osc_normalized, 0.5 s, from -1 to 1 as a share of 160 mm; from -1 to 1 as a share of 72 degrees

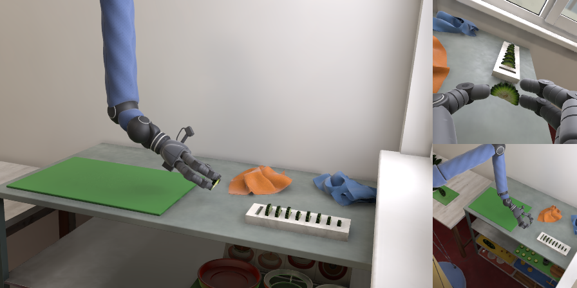R -56 -966 81, -72 -54 -44, -68 68 28, 46, tips 0 -35 159, 15 33 161, -15 35 161. Base. Camera -1106 -301 515, 82 -51 -26, -52 -85 5

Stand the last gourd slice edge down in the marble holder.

[-0.398, -0.258, -0.036, -0.153, 0.025, -0.040, 0.42, 0.000, 0.000, 0.000, 0.000, 0.000, 0.000, 0.000, 0.000, 0.000, 0.001, 0.000, 0.001]
